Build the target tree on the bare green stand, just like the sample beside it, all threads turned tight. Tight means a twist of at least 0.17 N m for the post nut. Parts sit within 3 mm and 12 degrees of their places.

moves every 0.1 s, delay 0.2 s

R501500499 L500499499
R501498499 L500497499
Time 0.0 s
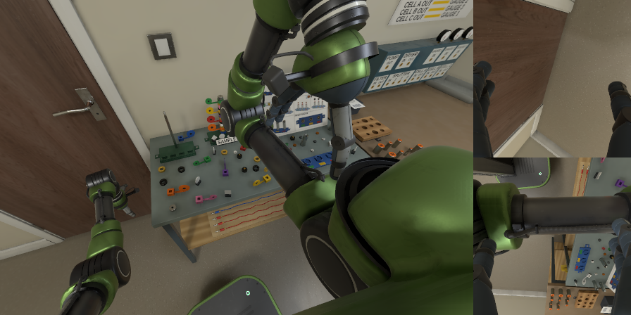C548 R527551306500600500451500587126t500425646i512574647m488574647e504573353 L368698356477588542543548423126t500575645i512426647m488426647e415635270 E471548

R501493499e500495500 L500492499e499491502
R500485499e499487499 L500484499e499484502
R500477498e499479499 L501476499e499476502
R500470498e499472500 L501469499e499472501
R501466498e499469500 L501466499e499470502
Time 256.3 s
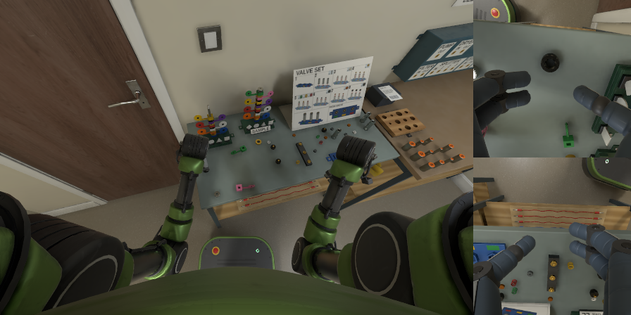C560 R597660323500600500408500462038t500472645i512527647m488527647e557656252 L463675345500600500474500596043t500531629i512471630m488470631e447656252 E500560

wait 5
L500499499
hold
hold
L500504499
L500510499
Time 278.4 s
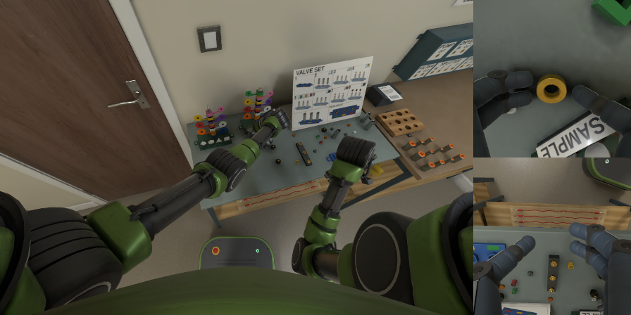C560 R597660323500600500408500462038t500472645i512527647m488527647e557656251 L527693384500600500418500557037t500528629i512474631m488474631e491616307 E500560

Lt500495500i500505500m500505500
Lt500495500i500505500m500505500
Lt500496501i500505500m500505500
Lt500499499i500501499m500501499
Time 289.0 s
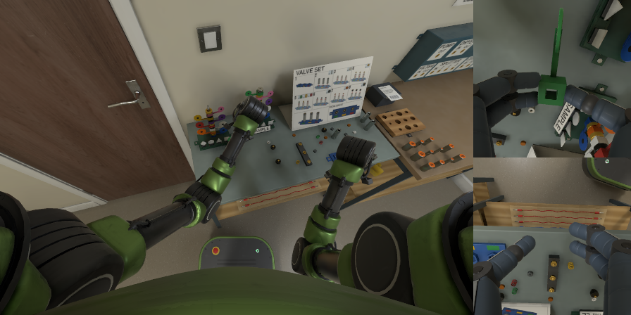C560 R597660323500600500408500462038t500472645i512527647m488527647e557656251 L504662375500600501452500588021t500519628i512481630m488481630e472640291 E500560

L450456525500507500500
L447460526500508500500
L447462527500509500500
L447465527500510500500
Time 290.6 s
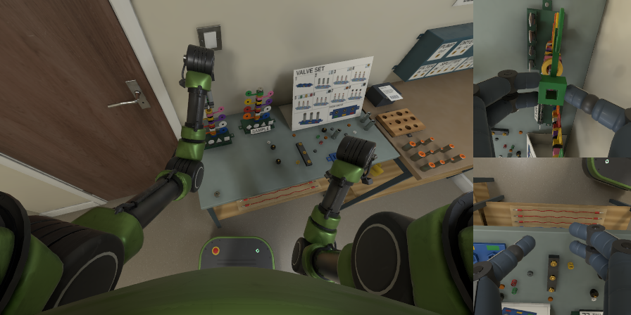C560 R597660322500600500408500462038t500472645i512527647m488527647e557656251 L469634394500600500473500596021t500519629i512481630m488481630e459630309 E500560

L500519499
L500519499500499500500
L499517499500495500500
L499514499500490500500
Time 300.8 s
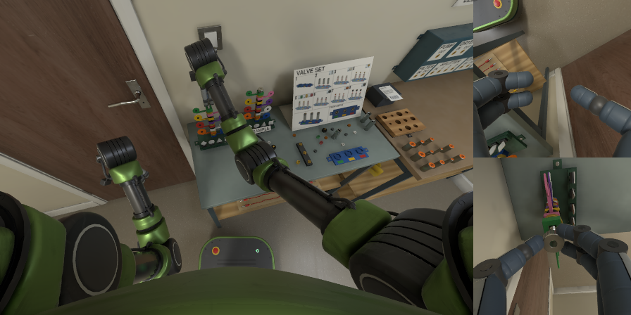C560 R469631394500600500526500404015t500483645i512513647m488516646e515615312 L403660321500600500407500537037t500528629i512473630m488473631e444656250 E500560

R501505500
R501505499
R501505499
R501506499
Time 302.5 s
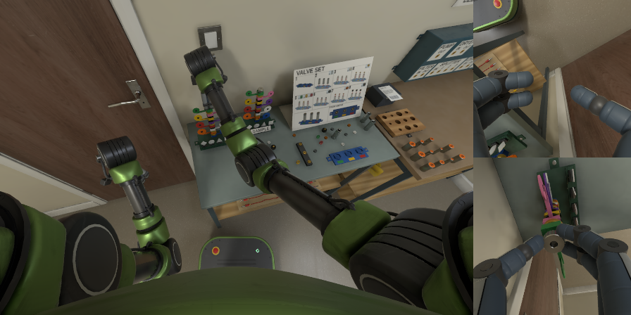C560 R470636395500600500514500401015t500483645i512513647m488516646e514616311 L403660321500600500407500537037t500528629i512473630m488473631e444656250 E500560

R501501499501525500500
R501501499501524500500
R501501499500517500500
R501501500500510500500
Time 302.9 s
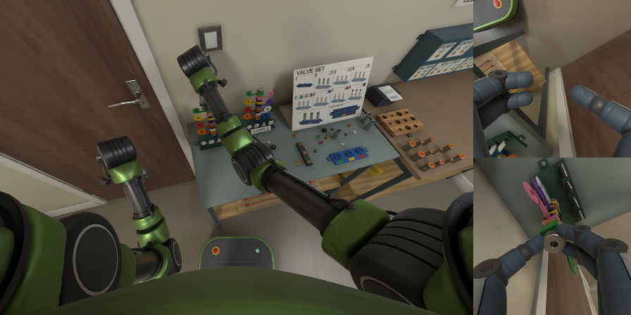C560 R470636395500600500486500401014t500483645i512513646m488516646e512615311 L403660321500600500407500537037t500528629i512473630m488473631e444656250 E500560

hold
hold
hold
hold
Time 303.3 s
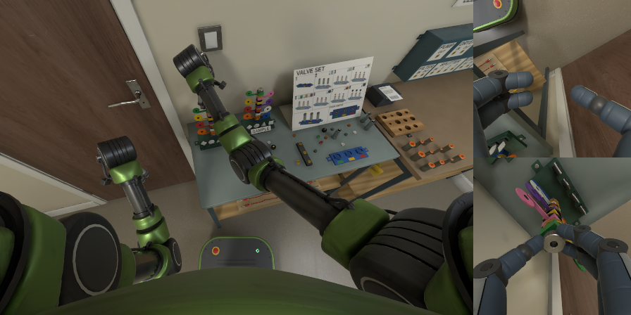C560 R470636395499600500471500404014t500484644i512513647m488517646e511613312 L403660321500600500407500537037t500528629i512473630m488473631e444656250 E500560

R501499499
hold
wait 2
R501499499
hold
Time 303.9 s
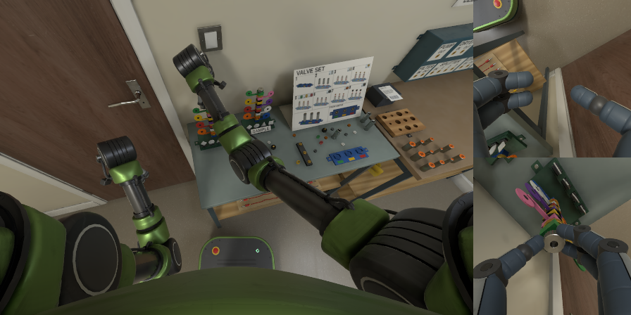C560 R470636394500600500471500404015t500483645i512513647m488517646e511613311 L403660321500600500407500537037t500528629i512473630m488473631e444656250 E500560

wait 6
Rt500508497i500492497m500491497
Rt500503499i500497499m500496499
Rt500499500i500501500m500501500
Rt500498500i500502500m500502500
Rt500497500i500503500m500503500
Rt500496500i500504500m500504500
Rt500491500i500513500m500510500
Rt500493500i500513499m500508500
Ri500509500m500505500
Rt500498501i500503500
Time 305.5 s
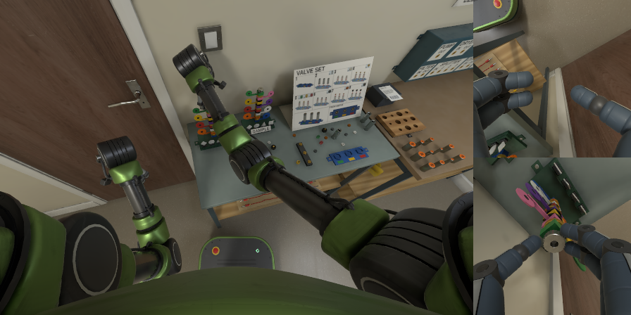C560 R470636394500600500471500404026t500478645i512519647m488522647e511613311 L403660321500600500407500537037t500528629i512473630m488473631e444656250 E500560

R501499499500499500500
R503500499500493500500i500499500
R504501500500486500500
R507501501500480500500
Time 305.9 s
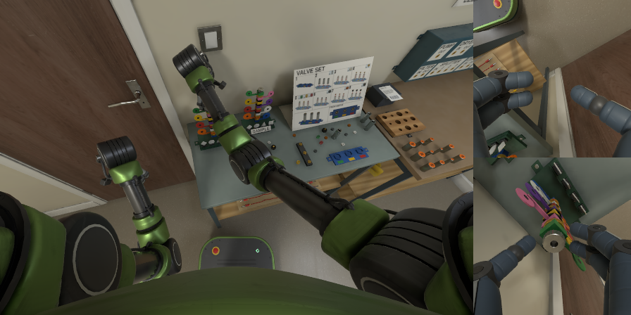C560 R470636394500600500471500404038t500472646i512528647m488527647e511613311 L403660321500600500407500537037t500528629i512473630m488473631e444656250 E500560

R509499501500476500500
R511499501500475500500
R511498502501475500500
R510499502501475500500
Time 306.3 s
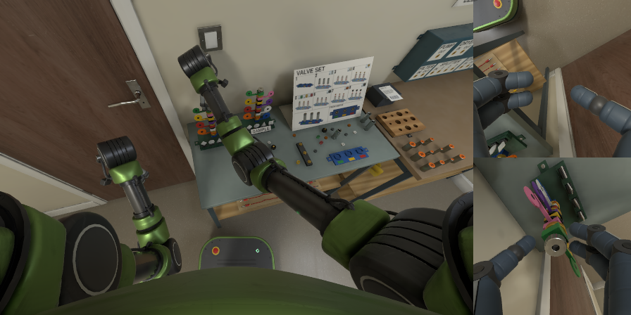C560 R471636395500600500490500401038t500472646i512527647m488527647e513615311 L403660321500600500407500537037t500528629i512473630m488473631e444656250 E500560

R508499501500476500500
R506499500500483500500
R503498499500490501500
R502499499
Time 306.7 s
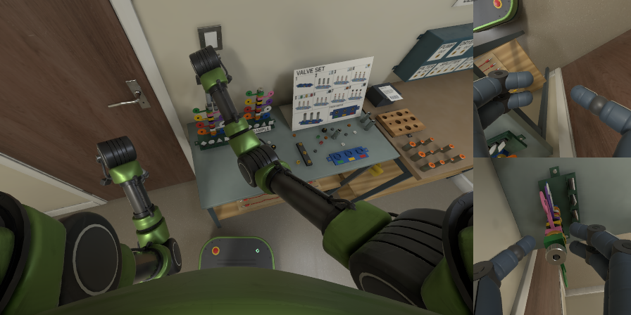C560 R474636396500600500521500402038t500472646i512527647m488527647e518618311 L403660321500600500407500537037t500528629i512473630m488473631e444656250 E500560

R501499499
R501499499500500500500
hold
R491499495
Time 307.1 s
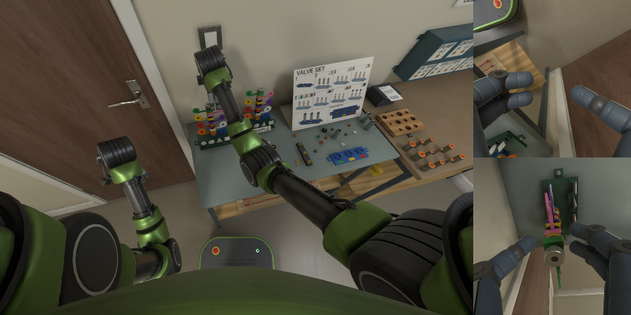C560 R475636396500600500527500404038t500472646i512527647m488527647e518619311 L403660321500600500407500537037t500528629i512473630m488473631e444656250 E500560

R470499487
R465499482
R484499480
R509499485
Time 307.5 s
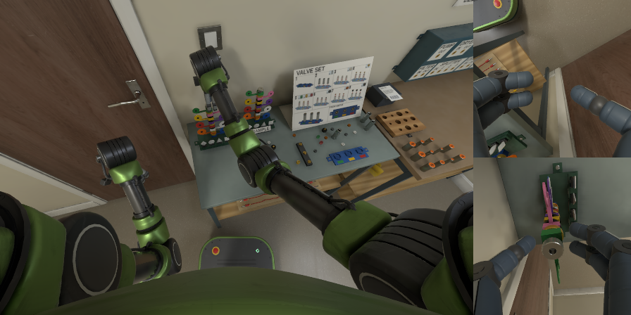C560 R470636394500600500526500404038t500472646i512527647m488527647e516618311 L403660321500600500407500537037t500528629i512473630m488473631e443656250 E500560

R522500494
R522499499
R519500496t500505499
R517500490t500507498
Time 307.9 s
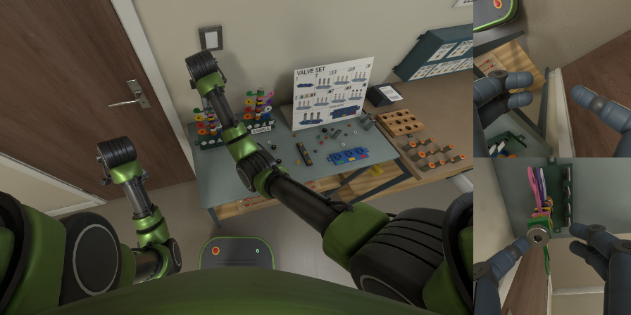C560 R471636390500600501527501404044t500466647i512527647m488527647e517621308 L403660321500600500407500537037t500528629i512473630m488473631e444656250 E500560

R521500486t500508498
R518499493t500510498 L500499498
R505499514t500510498
R484499524t500503500
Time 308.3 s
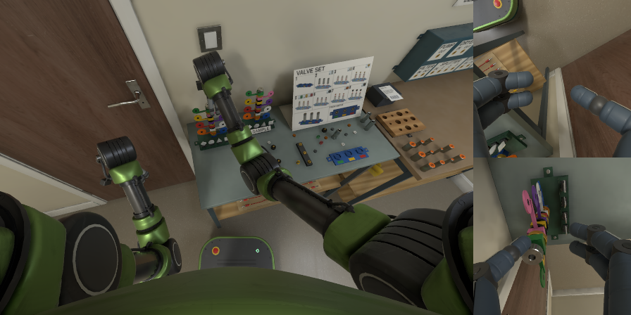C560 R476636388500600501526501403041t500469646i512527647m488527647e518623307 L403660321500600500407500537037t500528629i512473630m488473631e444656249 E500560

R461500515t500498501
R459500497
R483499485500500500500
R509498485
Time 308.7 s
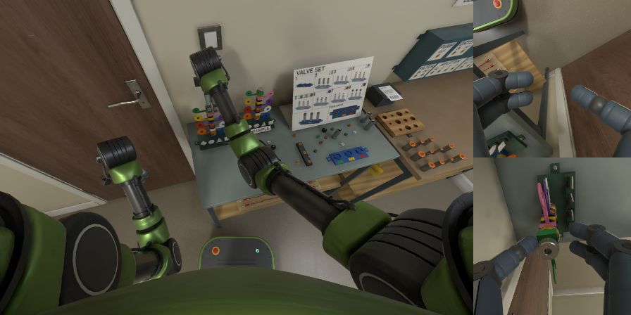C560 R470636393500600500526500404036t500474645i512527647m488527647e517619310 L402660321500600500407500537037t500528629i512473630m488473631e443656250 E500560

R523498494t500499500
R522499499
R519500497t500505499
R517500490t500507499
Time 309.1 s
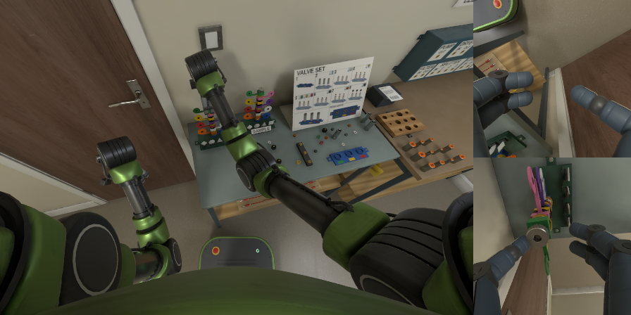C560 R470636390500600500526500404044t500466647i512527647m488527647e516620308 L403660321500600500407500537037t500528629i512473630m488473631e444656250 E500560

R521500486t500509498
R518500493t500510498
R505499514t500510498
R485499524t500502500
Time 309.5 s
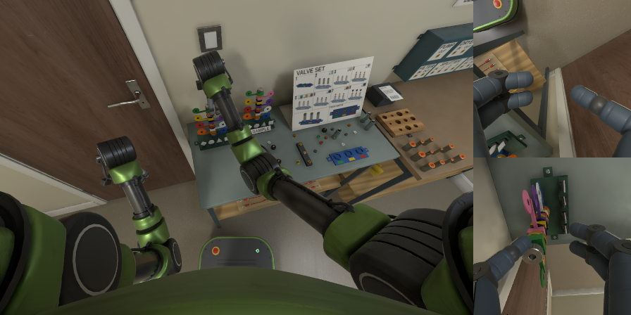C560 R476636388500600500526500403038t500472645i512527647m488527647e519624307 L403660321500600500407500537037t500528629i512473630m488473631e443656250 E500560

R461500514t500498501
R459500497t500496501
R482499485
R509498486
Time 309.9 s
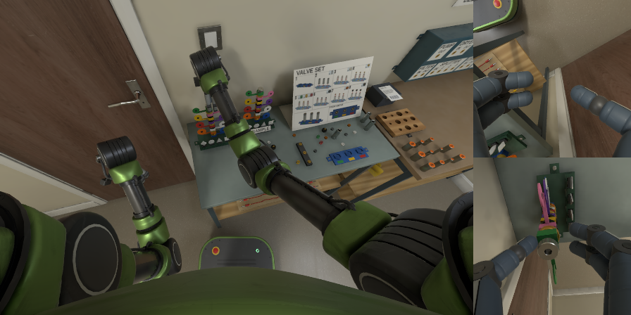C560 R470636393500600499526499403036t500474645i512527647m488527647e517619310 L402660321500600500407500537037t500528629i512473630m488473631e443656250 E500560

R523499494
R522499499
R518500496t500505499
R517500490t500507499
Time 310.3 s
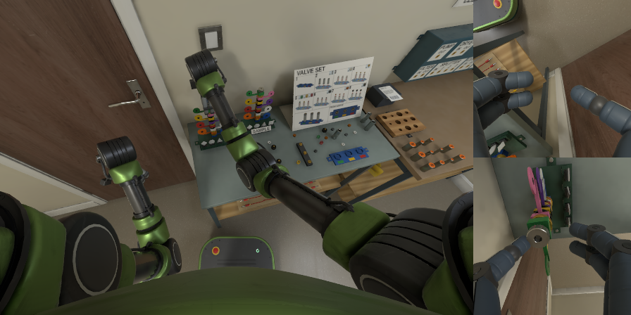C560 R470636390500600500526500404044t500466646i512527647m488527647e516620308 L403660321500600500407500537037t500528629i512473630m488473631e444656250 E500560

R521499486t500508499
R518500493t500510498
R505499514t500510498
R485500524t500503499
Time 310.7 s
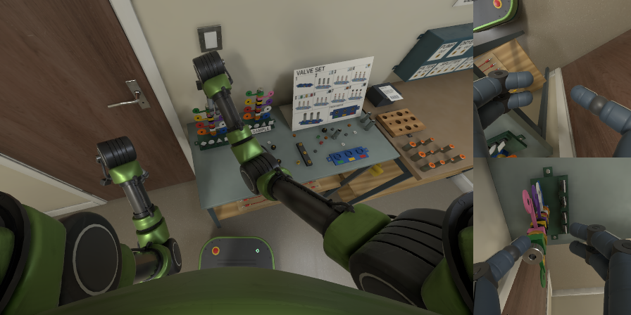C560 R476636388500600500526500403041t500469646i512527647m488527647e518623307 L403660321500600500407500537037t500528629i512473630m488473631e444656249 E500560

R461500514t500498500
R459500497t500497501
R483499485
R509498486
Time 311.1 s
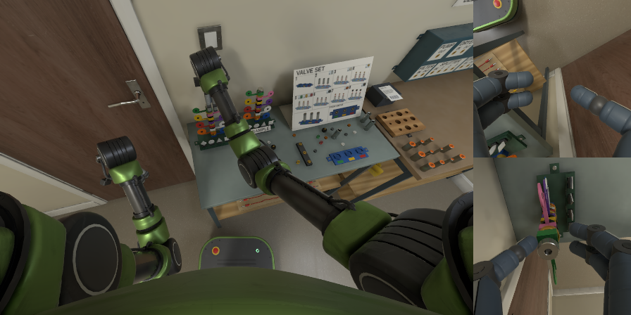C560 R470636393500600499526499403036t500474645i512527647m488527647e517619310 L402660321500600500407500537037t500528629i512473630m488473631e443656250 E500560

R523499494t500499500
R522499499
R518500496t500505499
R517500490t500507499
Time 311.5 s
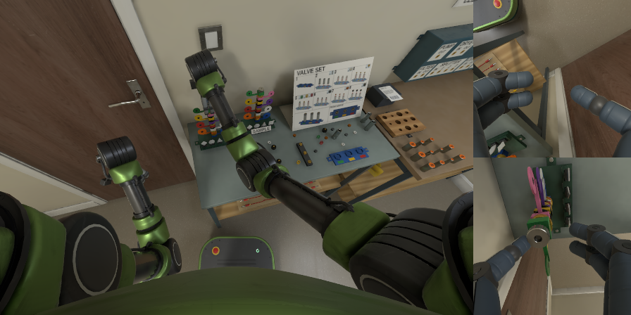C560 R470636390500600500526500404044t500467646i512527647m488527647e516620308 L403660321500600500407500537037t500528629i512473630m488473631e444656250 E500560

R521499486t500508499
R518499493t500510499
R505499514t500510498
R485500524t500503499
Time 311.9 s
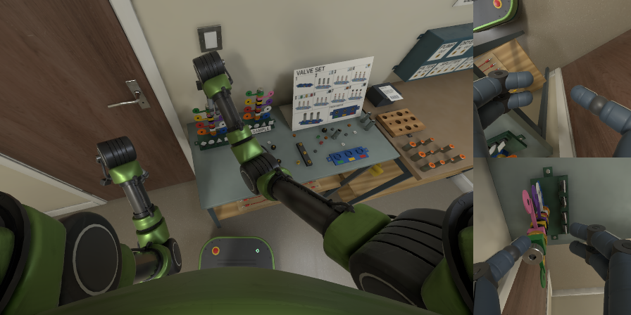C560 R476636388500600500526500403041t500469646i512527647m488527647e518623307 L403660321500600500407500537037t500528629i512473630m488473631e444656249 E500560

R461500514t500498500
R459500497
R483499485t500497501
R509498486
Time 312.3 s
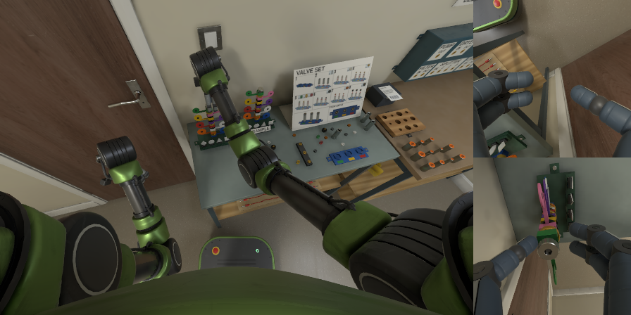C560 R470636393500600499526499403036t500474645i512527647m488527647e517619310 L402660321500600500407500537037t500528629i512473630m488473631e443656250 E500560

R523499494
R522499499
R518500496t500505499
R516500490t500507499
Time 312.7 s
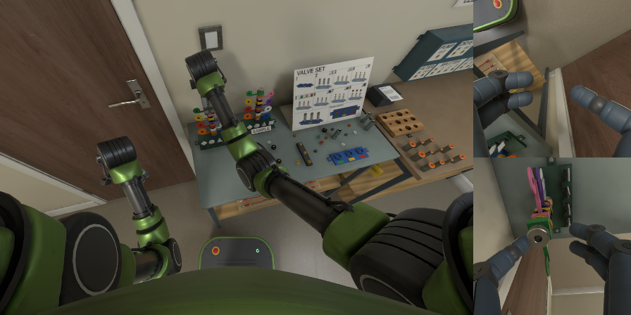C560 R470636390500600500526500404044t500467646i512527647m488527647e516620308 L403660321500600500407500537037t500528629i512473630m488473631e444656250 E500560

R521499486t500508498
R518499493t500510498
R506499514t500510498
R485500524t500503500
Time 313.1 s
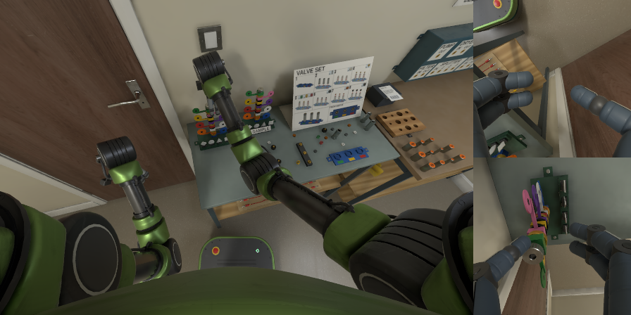C560 R476636388500600500526500403041t500469646i512527647m488527647e518623307 L403660321500600500407500537037t500528629i512473630m488473631e444656249 E500560

R461500514t500498501
R459500497
R482499485
R509498486t500498500
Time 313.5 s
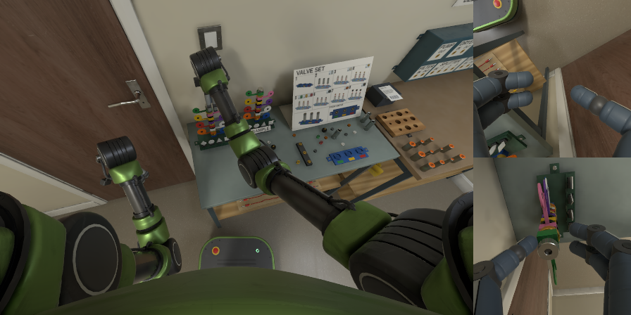C560 R470636393500600499526499403036t500474645i512527647m488527647e517619310 L402660321500600500407500537037t500528629i512473630m488473631e443656250 E500560

R523499494t500499500
R522499499
R518500496
R517500490t500507499
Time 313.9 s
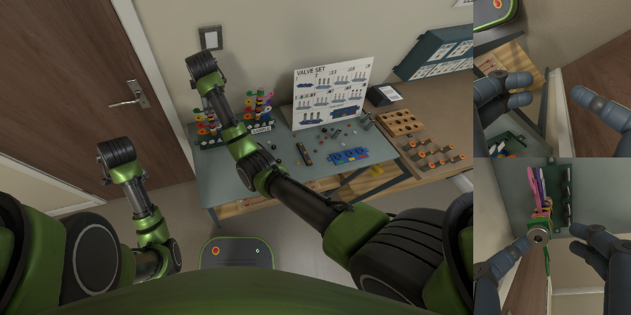C560 R470636390500600500526500404044t500467646i512527647m488527647e516620308 L403660321500600500407500537037t500528629i512473630m488473631e444656250 E500560

R521499486t500508499
R518500493t500510498
R505499514t500510498
R495499528t500503499
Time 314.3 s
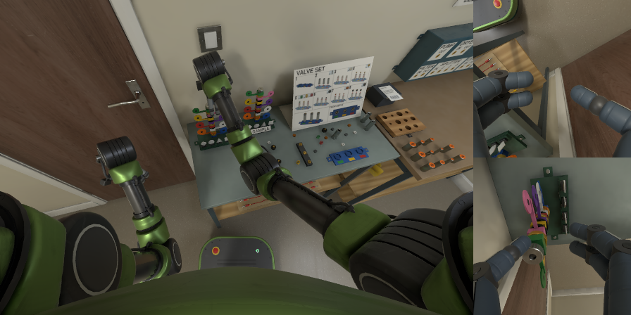C560 R476636388500600500526500403039t500472646i512527647m488527647e519624307 L403660321500600500407500537037t500528629i512473630m488473631e444656250 E500560

R493500525t500498500
hold
Rt500497501
hold
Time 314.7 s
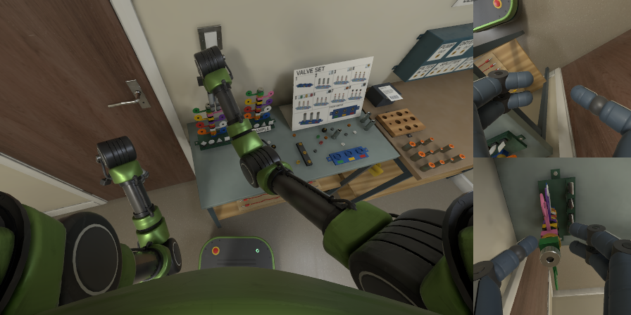C560 R475636395500600499526499403036t500474645i512527647m488527647e518619311 L403660321500600500407500537037t500528629i512473630m488473631e444656250 E500560

hold
R478499491
R461499485
R472499481
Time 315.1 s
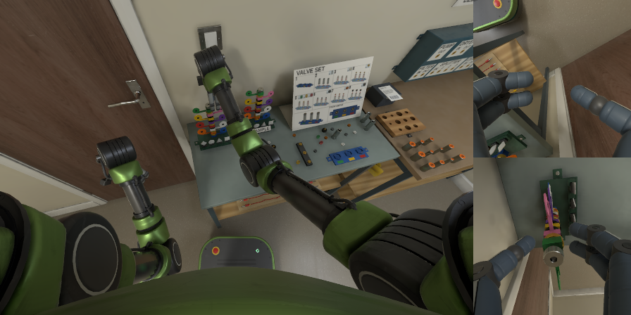C560 R475636395500600500526500403038t500472646i512527647m488527647e518619311 L403660321500600500407500537037t500528629i512473630m488473631e443656250 E500560

R499499482
R519499490
R523499498
R520500498
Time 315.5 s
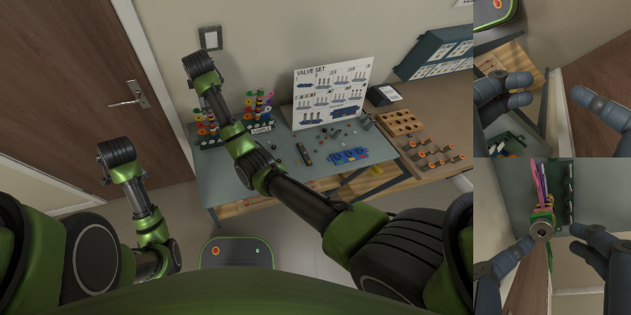C560 R468636390500600500526500403039t500471646i512527647m488527647e515619309 L403660321500600500407500537037t500528629i512473630m488473631e444656250 E500560

R516500493t500506499
R519499487t500507499
R521499488t500509498
R511499505t500510498
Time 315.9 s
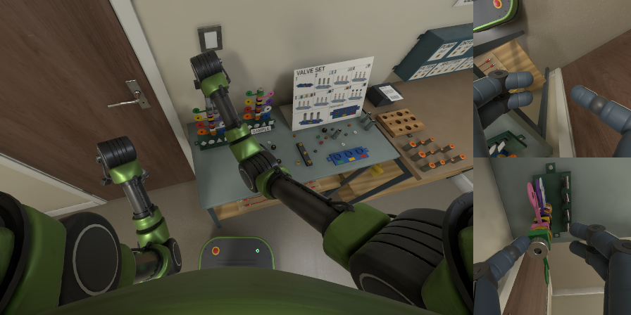C560 R473636389500600500526500403044t500466646i512527647m488527647e517622308 L403660321500600500407500537037t500528629i512473630m488473631e444656249 E500560

R494499523
R470500520t500499500
R455500504t500497501
R471500488
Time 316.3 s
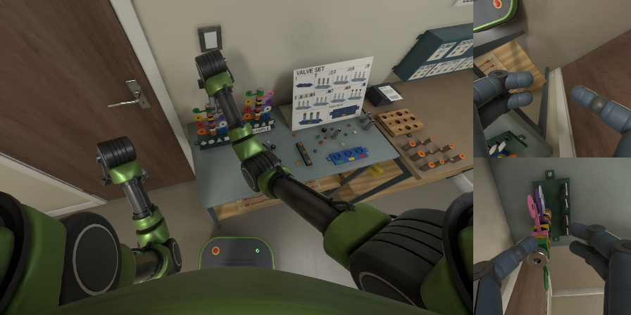C560 R475636392500600500526500403035t500475645i512527647m488527647e519622309 L402660321500600500407500537037t500528629i512473630m488473631e443656250 E500560

R499498484
R519498490
R524499498
R520500499
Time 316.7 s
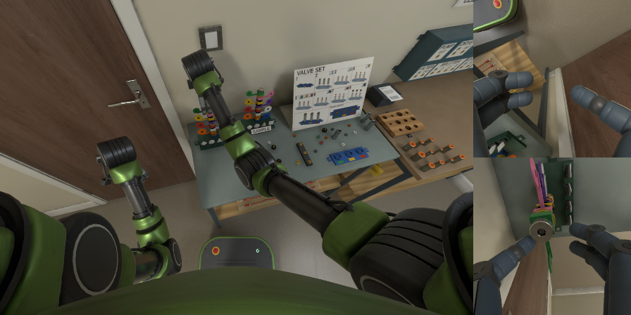C560 R468636390500600500526500404039t500472646i512527647m488527647e515619309 L403660321500600500407500537037t500528629i512473630m488473631e444656250 E500560

R517500493t500506499
R519499487t500507499
R521499487t500509498
R511499505t500510498
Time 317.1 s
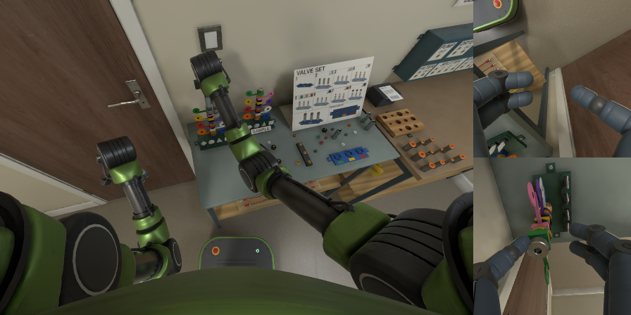C560 R474636389500600500526500403044t500466646i512527647m488527647e518623307 L403660321500600500407500537037t500528629i512473630m488473631e444656249 E500560

R494499523
R470500521t500499500
R455500504t500497501
R471500488
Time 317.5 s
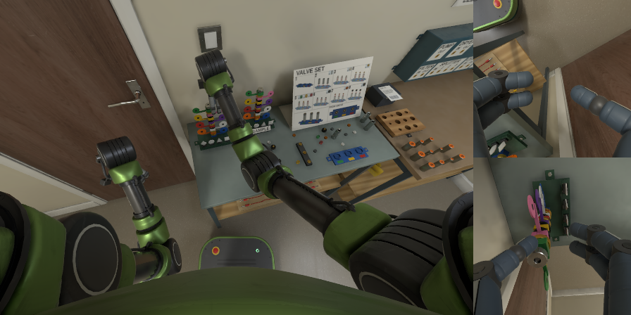C560 R475636392500600500526500403035t500475645i512527647m488527647e519622309 L402660321500600500407500537037t500528629i512473630m488473631e443656250 E500560

R499498483
R519499490
R524499499
R521500499
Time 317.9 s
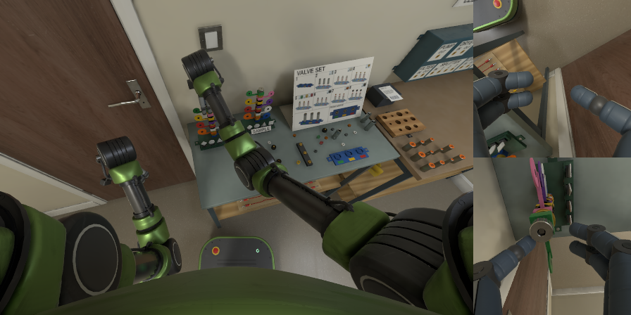C560 R468636390500600500526500404039t500472646i512527647m488527647e515619309 L403660321500600500407500537037t500528629i512473630m488473631e444656250 E500560

R517500493t500506499
R519499487t500507499
R521499488t500508498
R511499505t500510498
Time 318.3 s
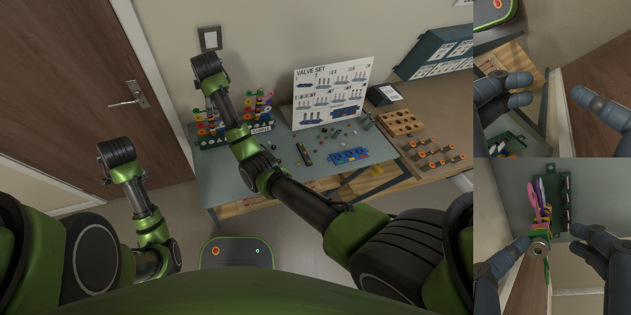C560 R473636389500600500526500403044t500466646i512527647m488527647e517622308 L403660321500600500407500537037t500528629i512473630m488473631e444656249 E500560

R494499523
R469500520t500500501
R455500504t500497501
R471500488
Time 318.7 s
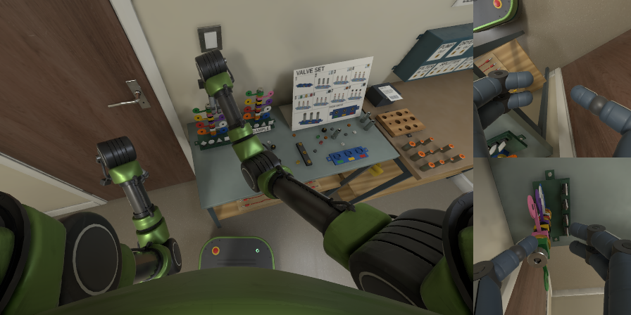C560 R475636393500600500526500403035t500475645i512527647m488527647e519622309 L402660321500600500407500537037t500528629i512473630m488473631e443656250 E500560

R500498484
R519498490
R524499498
R520500499
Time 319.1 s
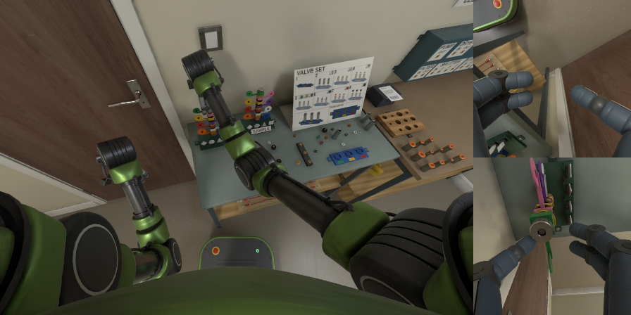C560 R469636390500600500526500404041t500469646i512527647m488527647e516620308 L403660321500600500407500537037t500528629i512473630m488473631e444656250 E500560

R517500493t500506499
R518499487t500507499
R521499488t500509498
R511499505t500510498
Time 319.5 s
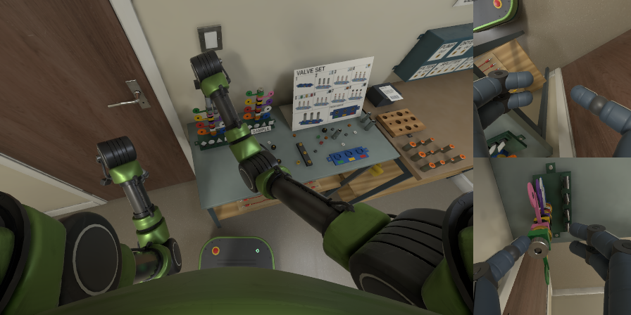C560 R474636389500600500526500403044t500466646i512527647m488527647e518623307 L403660321500600500407500537037t500528629i512473630m488473631e444656249 E500560

R495499523t500508498
R470500520t500499500
R455500504t500497501
R471500488t500496501
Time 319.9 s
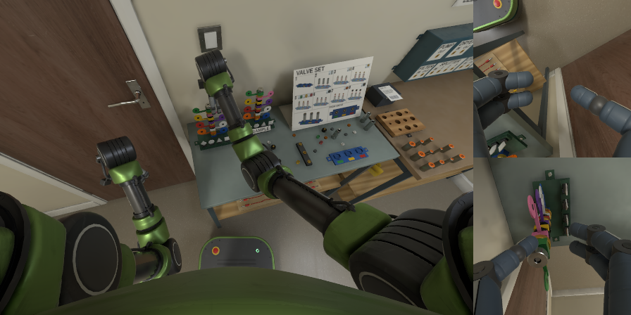C560 R475636393500600500526500403034t500476644i512527647m488527647e519622309 L402660321500600500407500537037t500528629i512473630m488473631e443656250 E500560

R499498484
R519498490
R524499498
R520500499
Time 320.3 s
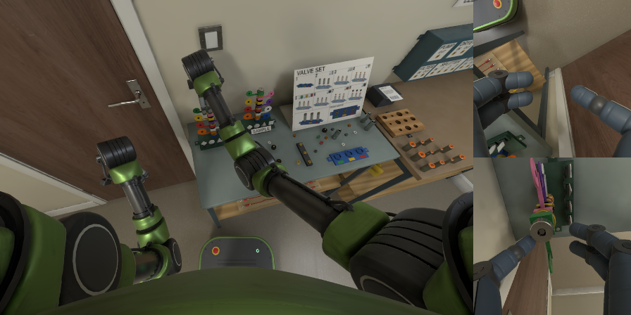C560 R469636390500600500526500404041t500469646i512527647m488527647e516620308 L403660321500600500407500537037t500528629i512473630m488473631e444656250 E500560

R516500493t500506499
R518499487t500507499
R521500488t500508499
R511499505t500510499
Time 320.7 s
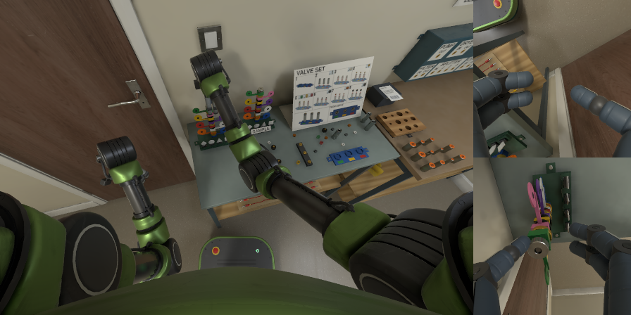C560 R473636389500600500526500403044t500466646i512527647m488527647e517622308 L403660321500600500407500537037t500528629i512473630m488473631e444656249 E500560

R495499523t500508499
R470499520t500501500
R455500504t500497500
R471500488
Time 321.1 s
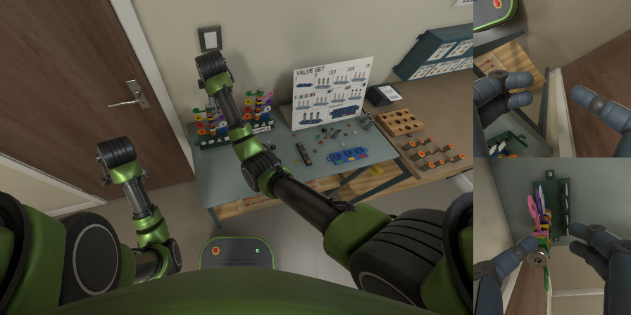C560 R475636393500600500526500403035t500476645i512527647m488527647e519622309 L402660321500600500407500537037t500528629i512473630m488473631e443656250 E500560

R499499484
R519499490
R524499498
R520500499
